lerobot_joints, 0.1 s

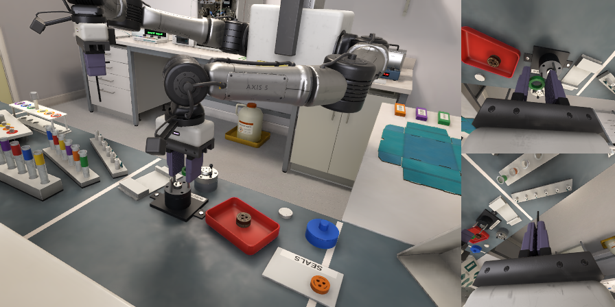R joints 102 40 -88 80 98 -101 -113, 602 -270 239, 0 0 -100, -44 -90 0, 3. L joints 89 7 -85 52 86 -93 47, 669 44 111, 0 0 -100, 4 -100 0, 29. Torso joints 220. Base. Camera 1070 363 414, -78 -43 -46, -51 86 6
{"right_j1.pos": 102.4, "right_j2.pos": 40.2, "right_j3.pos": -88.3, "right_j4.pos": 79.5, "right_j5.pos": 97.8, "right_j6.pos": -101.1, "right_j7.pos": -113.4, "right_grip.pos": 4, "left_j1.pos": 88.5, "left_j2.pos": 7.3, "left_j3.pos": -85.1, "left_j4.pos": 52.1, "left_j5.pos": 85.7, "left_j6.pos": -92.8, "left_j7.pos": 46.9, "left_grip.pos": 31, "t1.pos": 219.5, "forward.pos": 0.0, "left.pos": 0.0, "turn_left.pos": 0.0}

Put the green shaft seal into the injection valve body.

{"right_j1.pos": 102.6, "right_j2.pos": 40.2, "right_j3.pos": -88.2, "right_j4.pos": 79.5, "right_j5.pos": 97.9, "right_j6.pos": -101.3, "right_j7.pos": -113.3, "right_grip.pos": 0, "left_j1.pos": 88.5, "left_j2.pos": 4.0, "left_j3.pos": -87.1, "left_j4.pos": 50.3, "left_j5.pos": 86.8, "left_j6.pos": -91.1, "left_j7.pos": 48.4, "left_grip.pos": 0, "t1.pos": 217.2, "forward.pos": 0.0, "left.pos": 0.1, "turn_left.pos": 0.0}
